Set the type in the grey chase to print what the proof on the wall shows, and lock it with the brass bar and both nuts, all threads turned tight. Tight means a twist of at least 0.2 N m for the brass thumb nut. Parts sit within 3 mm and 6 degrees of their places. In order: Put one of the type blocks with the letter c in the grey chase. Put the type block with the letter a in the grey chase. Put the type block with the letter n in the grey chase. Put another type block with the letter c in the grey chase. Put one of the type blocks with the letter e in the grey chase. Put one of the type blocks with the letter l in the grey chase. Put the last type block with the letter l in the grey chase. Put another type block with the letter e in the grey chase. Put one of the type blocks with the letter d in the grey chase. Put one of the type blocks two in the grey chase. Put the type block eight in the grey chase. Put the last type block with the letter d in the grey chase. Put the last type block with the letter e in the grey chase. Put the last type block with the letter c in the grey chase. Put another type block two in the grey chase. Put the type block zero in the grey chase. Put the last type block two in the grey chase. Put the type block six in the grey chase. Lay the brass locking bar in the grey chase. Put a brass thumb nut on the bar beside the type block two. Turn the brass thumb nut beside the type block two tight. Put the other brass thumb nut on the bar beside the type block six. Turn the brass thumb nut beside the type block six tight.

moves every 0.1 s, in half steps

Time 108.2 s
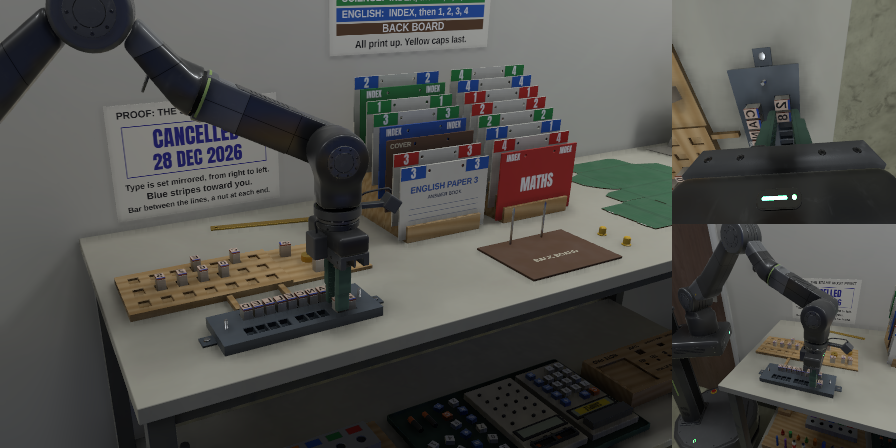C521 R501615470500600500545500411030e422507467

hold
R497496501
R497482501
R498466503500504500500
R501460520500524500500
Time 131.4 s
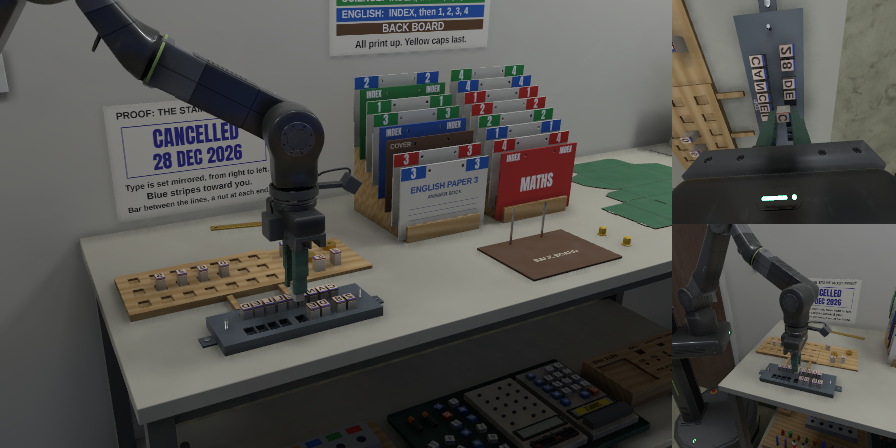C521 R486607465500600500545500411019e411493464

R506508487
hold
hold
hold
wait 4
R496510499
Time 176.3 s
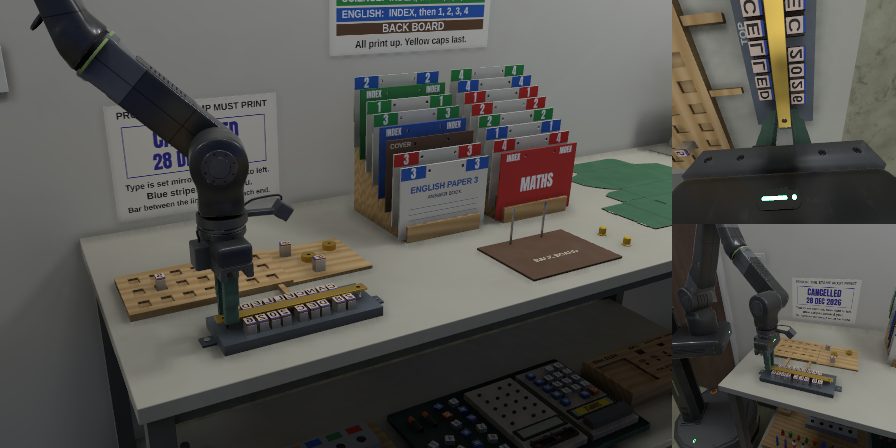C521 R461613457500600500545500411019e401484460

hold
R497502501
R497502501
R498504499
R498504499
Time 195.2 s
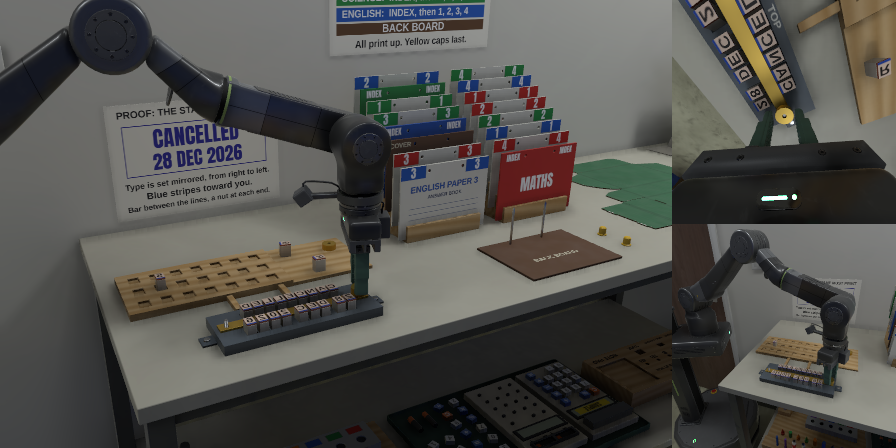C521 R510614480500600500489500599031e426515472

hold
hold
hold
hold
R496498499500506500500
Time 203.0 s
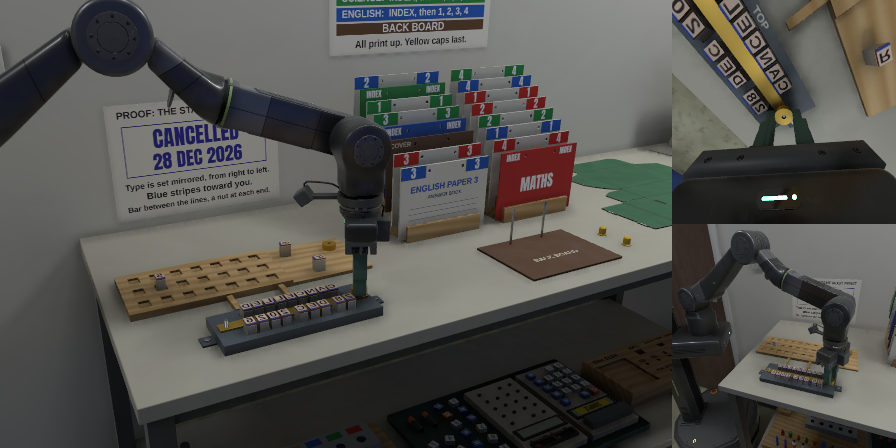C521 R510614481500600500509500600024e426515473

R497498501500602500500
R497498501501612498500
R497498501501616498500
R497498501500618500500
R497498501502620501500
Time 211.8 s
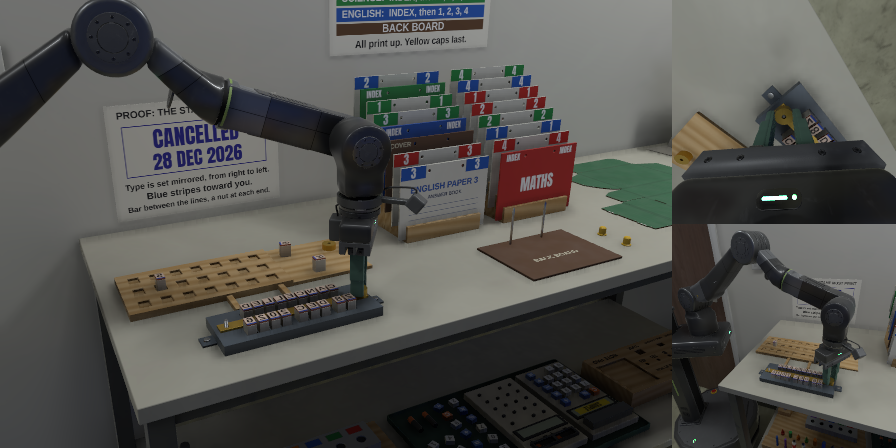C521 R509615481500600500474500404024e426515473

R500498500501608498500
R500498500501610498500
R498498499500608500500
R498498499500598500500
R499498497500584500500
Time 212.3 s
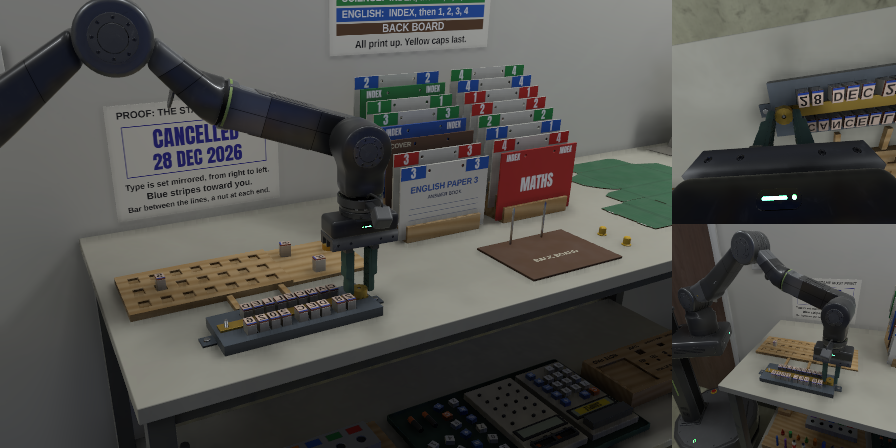C521 R509615481500600500405500468024e426515473

R498498499500552500500
hold
hold
hold
R498498499498500499510
R498498499498500499507
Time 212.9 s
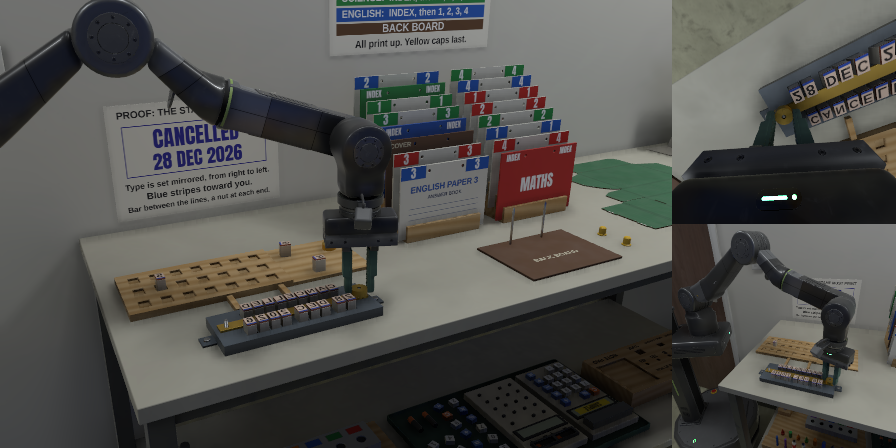C521 R509615481500600500400500491024e426516473

hold
hold
R498494499
R496486499
R496482499500478500500
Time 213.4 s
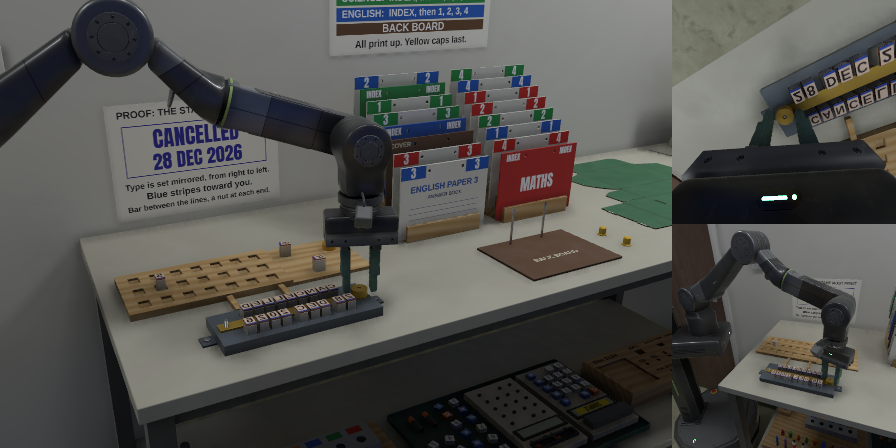C521 R510614480500600500400500490031e426515473

R497488501500442500500
R500496500500412500500
R498498499500398500500
R497498501500392500500
R497496501500390500500
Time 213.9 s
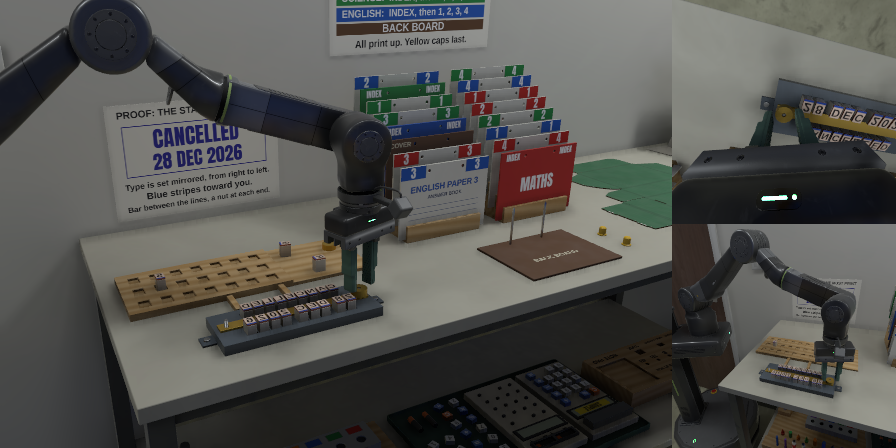C521 R510612480500600500436500423031e425514473

R497498501500390500500
R498498499500390500500
R498498499500390500500
R497498501500390500500
R496498499500390500500
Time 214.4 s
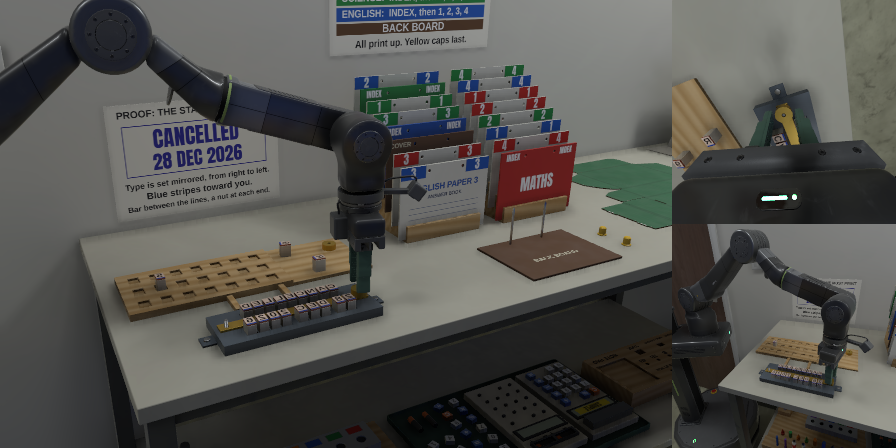C521 R510612481500600500532500405031e425515473

R497498501500390500500
R497496501500392500500
R497498501500390500500
R498498499500390500500
R498498499500390500500
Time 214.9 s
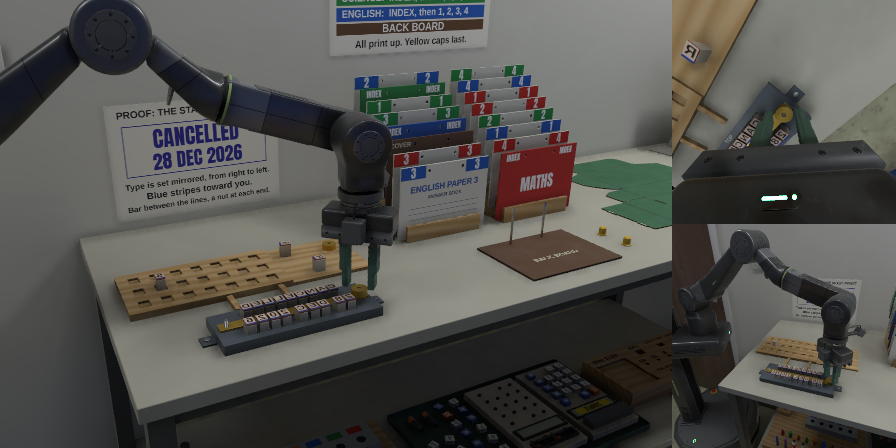C521 R510612481500600500598500478031e426515473

R497498501501390498500
R496498499501390498500
R497496498498390499500
R498496499498390499500
R497498501500390500500
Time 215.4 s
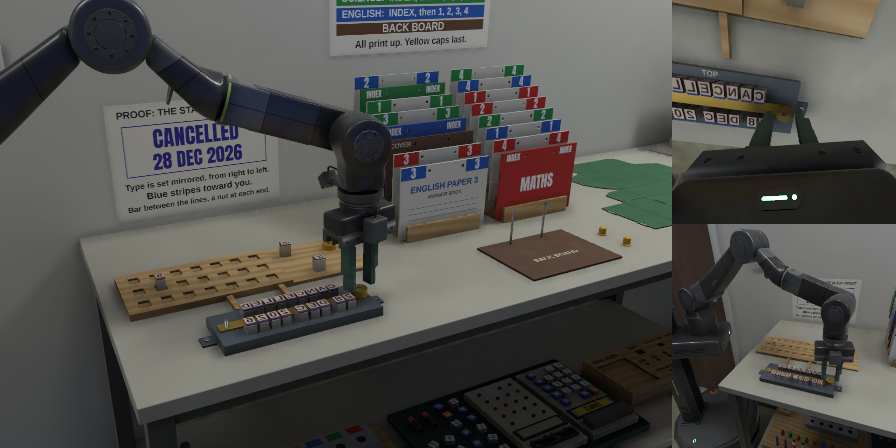C521 R510612480500600500570500572031e425514473

R497498501500392500500
R497498501500398500500
R497498501500412500500
R497502501501438498500
R498510499501472498500
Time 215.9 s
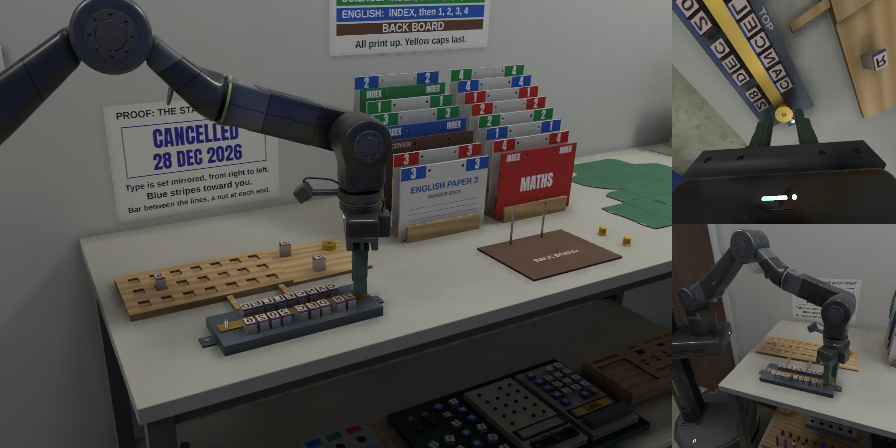C521 R510613481500600500493500600031e425515473

R498512499500494500469
hold
R497500501500500500500
hold
hold
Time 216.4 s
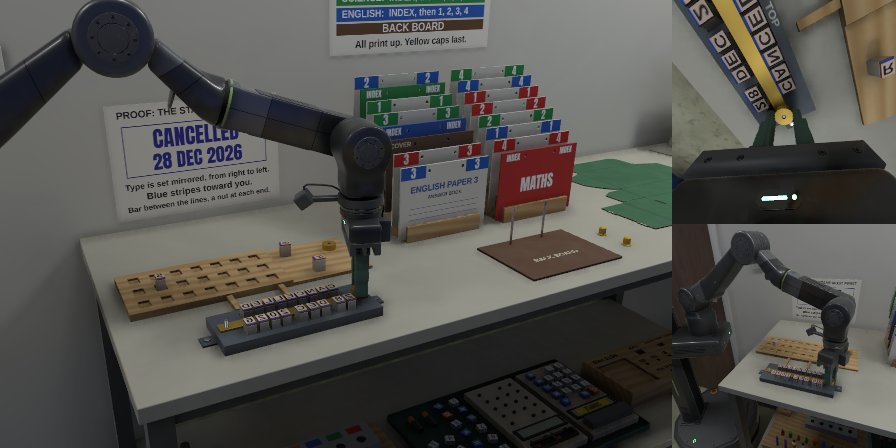C521 R510615481500600500490500600024e426516473

hold
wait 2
R496498499500538500500
R496498499500580500500
R496498499500602500500
R496498499500612500500
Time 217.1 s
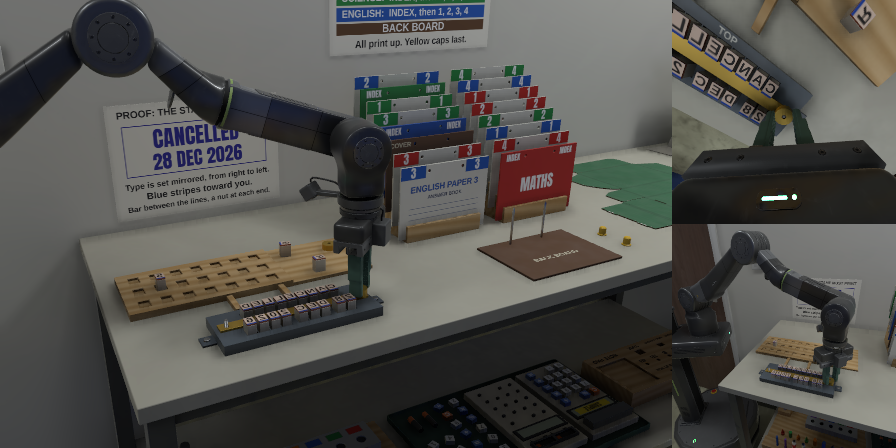C521 R510615480500600500546499589024e426515473

R497498501500616500500
R497498501500616500500
R497498501500616500500
R497498501500616500500
R497498501500616500500
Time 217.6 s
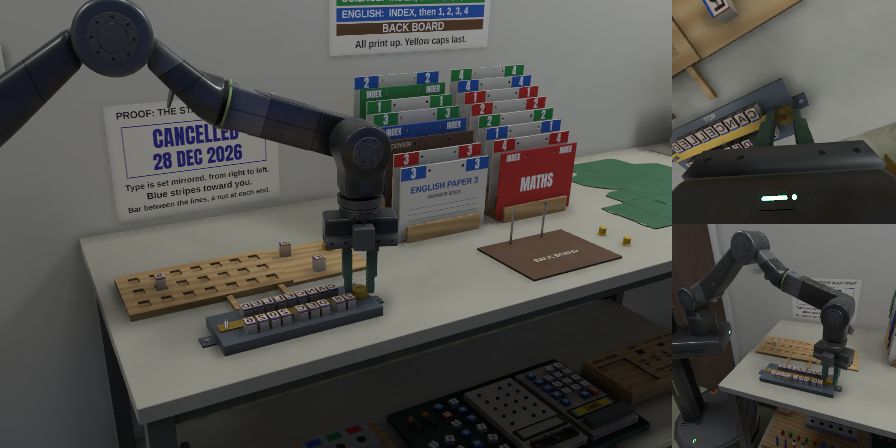C521 R510615480500600500600500501024e426515473

R497498501500616500500
R499498502500616500500
R499498502500618500500
R499498502501618498500
R499498502501616498500
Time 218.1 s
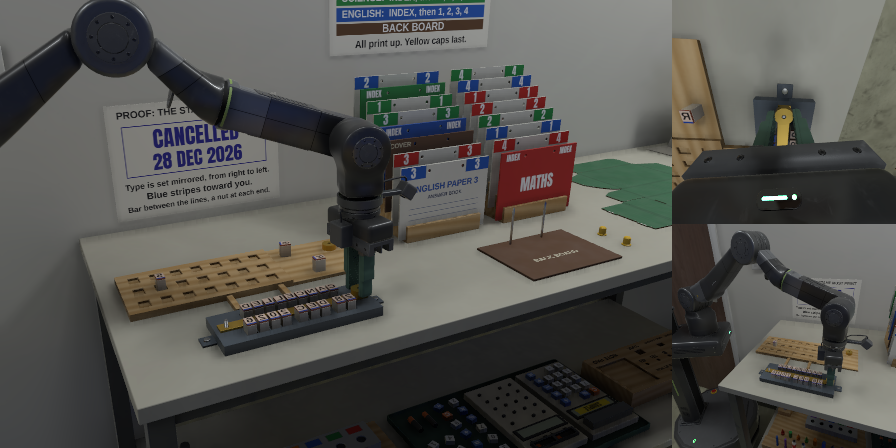C521 R509615480500600500548500412024e426515473

R500498500501616498500
R500498500501616498500
R500498500501616498500
R500498500501616498500
R500498500501616498500
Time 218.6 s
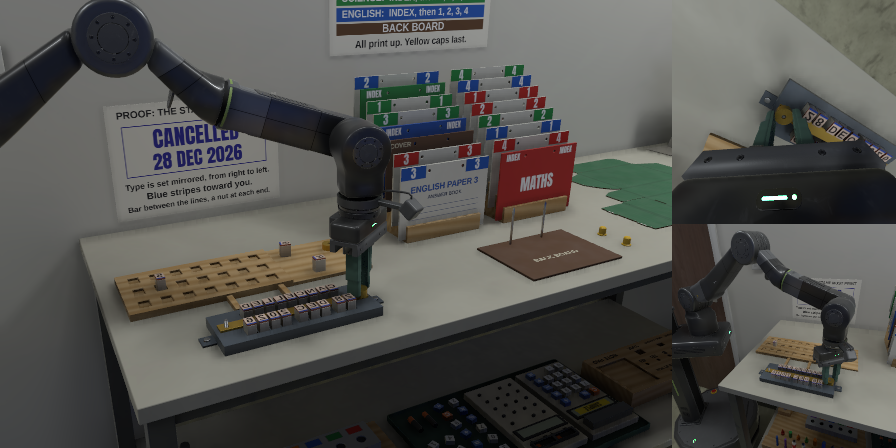C521 R509615481500600500445500416024e426516473

R500498500501616498500
R498498499501616498500
R498498499500614500500
R498498499500604500500
R498498499500590500500
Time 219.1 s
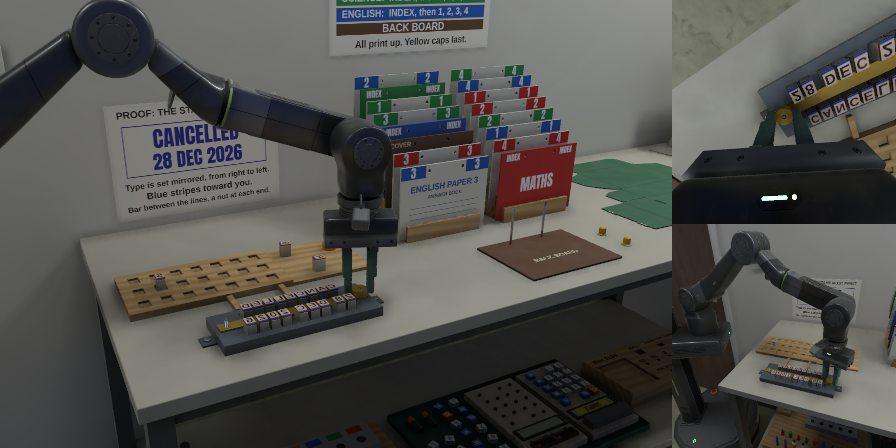C521 R510615481500600500400500502024e426516473

R498498499500576500500
R498498499500566500500
R498498499500556500500
R498498499498548499500
R498498499499542497500
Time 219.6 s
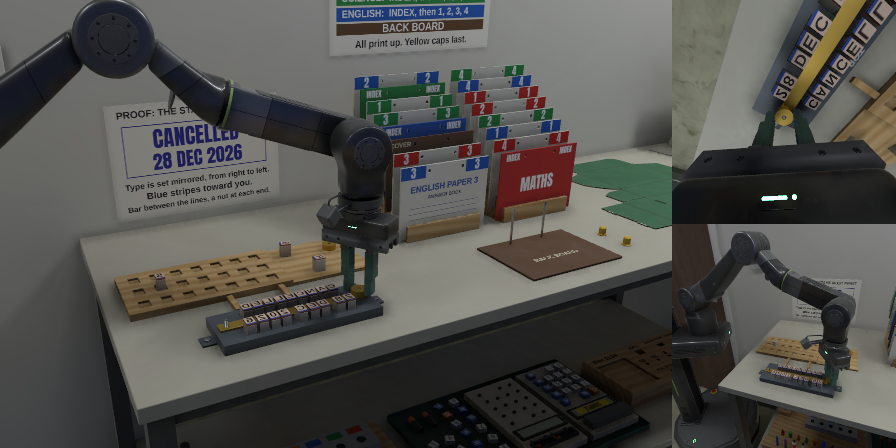C521 R510615481500600500414500552026e426516473

R498498499501536498500
R498498499500522500500
R498498499500510500500
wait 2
R498498499500500500510
R498498499500500500505
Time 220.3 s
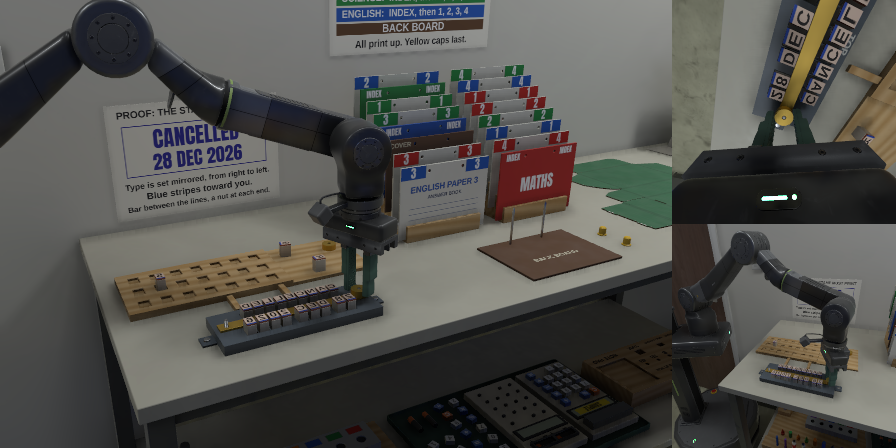C521 R509615481500600500422500562026e426516473

hold
hold
hold
R497498501
R496490502
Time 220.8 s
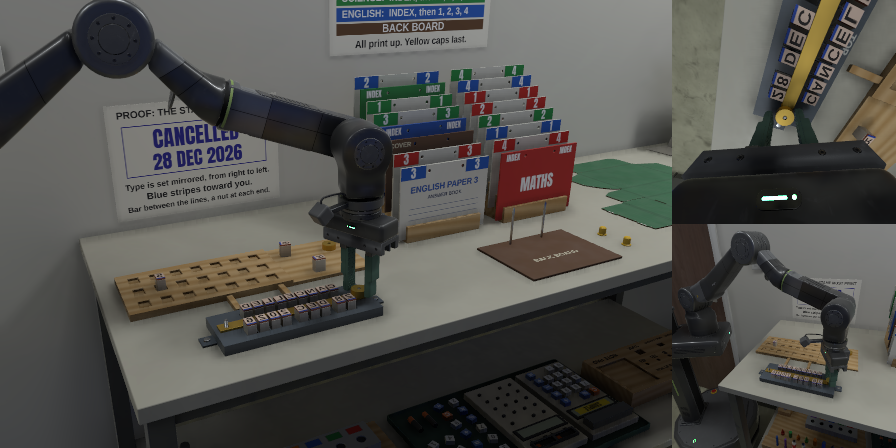C521 R510615480500600500422500563031e426516473

R497476501
R495466511498488499505
R490464532499464497500
R487472551500440500500
R484484555500422500500
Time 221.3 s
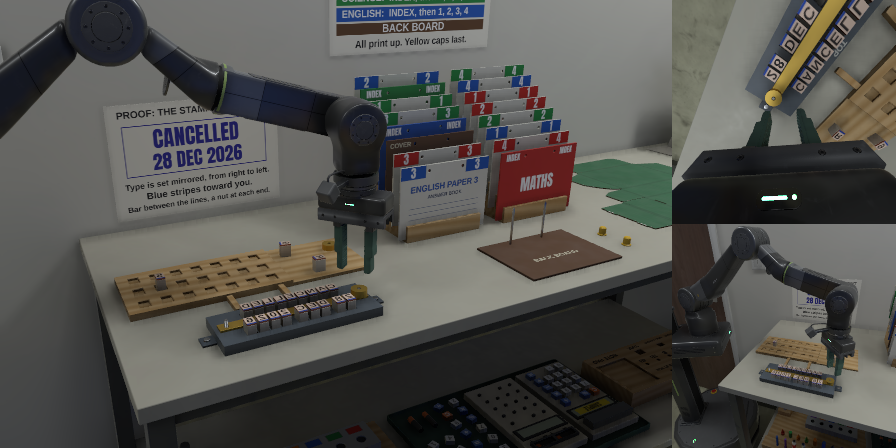C521 R508608487501600500409501542036e423512475

R486494553500414500500
R486496553500412500500
R487498551500412500500
R486498553500410500500
R486498553500410500500
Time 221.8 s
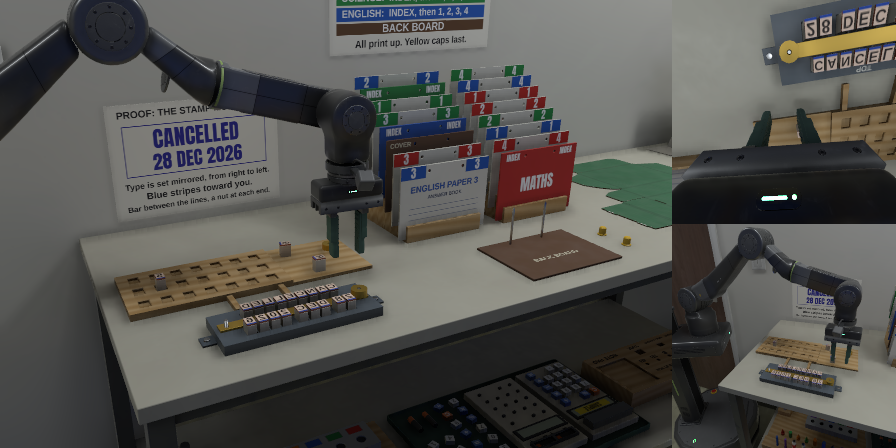C521 R505607502501600500411501454036e421513483

R486498553500412500500
R487498551500412500500
R487498551500412500500
R486498553500410500500
R486498553500410500500
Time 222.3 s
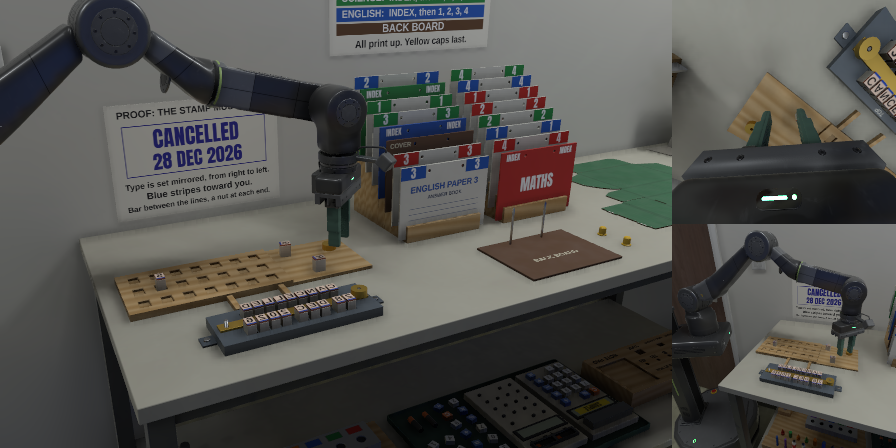C521 R501607517500600500474500403036e419515490

R486498553500412500500
R487498551500412500500
R487500551500414500500
R486504553500418500500
R487508547500430500500
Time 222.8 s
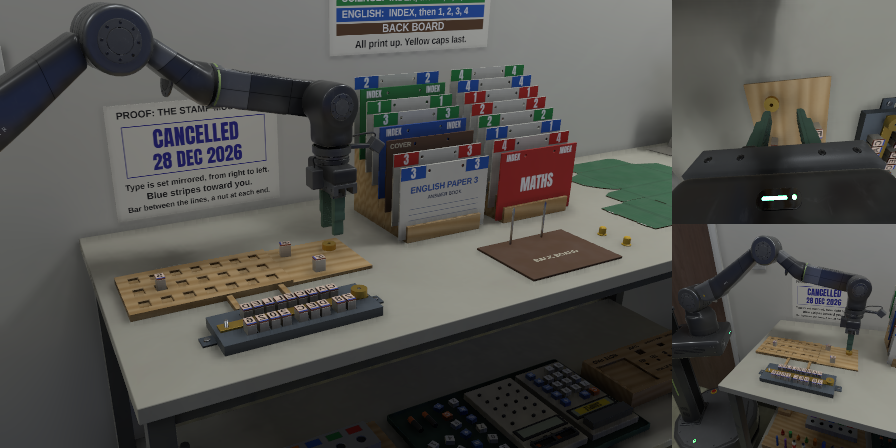C521 R498608531500600500550500413036e417519497

R490516536500448500500
R493514522500470500500
R496506509501488498500
R497500501
R497498498500500500500
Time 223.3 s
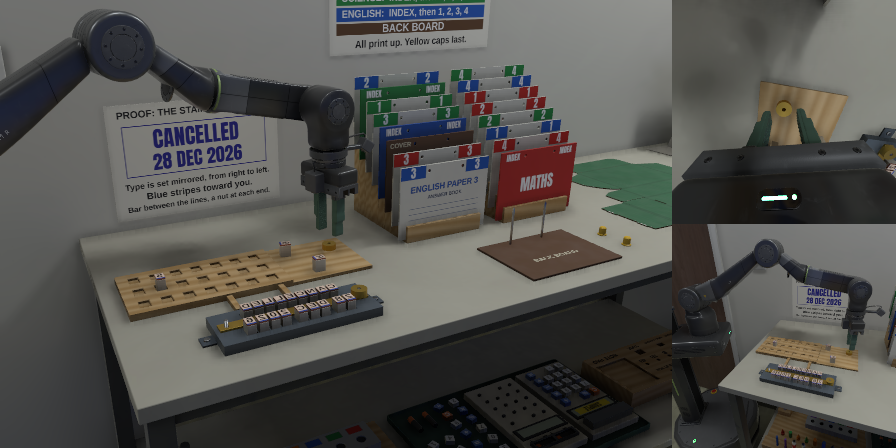C521 R497611535501600500566500425036e416521500

hold
hold
R497518501
R497536501
R498536499
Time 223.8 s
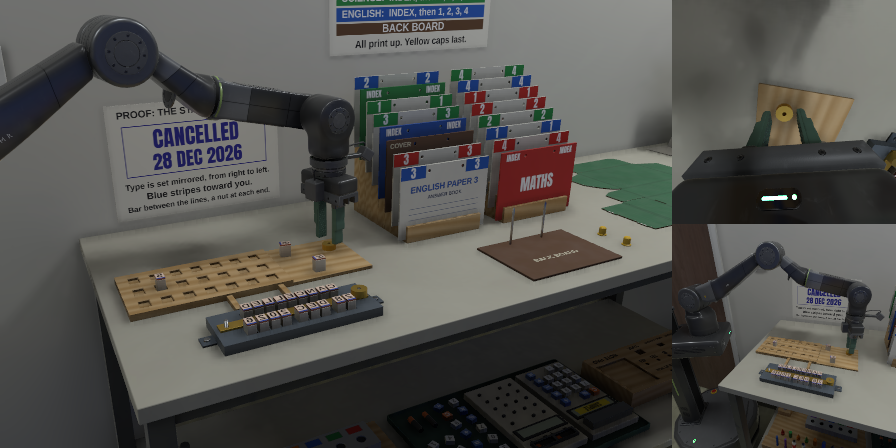C521 R497616535500600500566500425036e417523501

R498520499500500500464
R498508499
hold
hold
R496498499
